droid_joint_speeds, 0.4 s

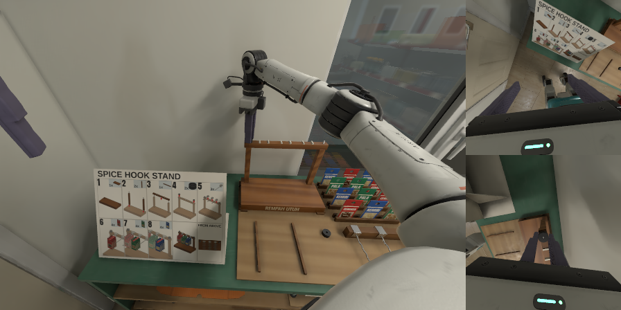R joints 95 37 -78 47 -97 104 -29, 601 -382 1061, 0 0 -100, 62 -79 0, 26. L joints 149 25 -118 82 140 -101 48, 414 150 1279, 0 0 -100, 0 -100 0, 128. Torso joints 401. Base. Head -30 36. Camera 146 -44 1386, 70 -41 -59, -50 -87 0

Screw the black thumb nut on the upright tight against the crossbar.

[-0.01, 0.00, 0.03, 0.00, -0.02, 0.01, 1.05, 0.68, 0.00, 0.00, 0.00, 0.00, 0.00, 0.00, 0.00, 0.00, 0.000, 0.000, 0.000, 0.000, 0.00, 0.00]
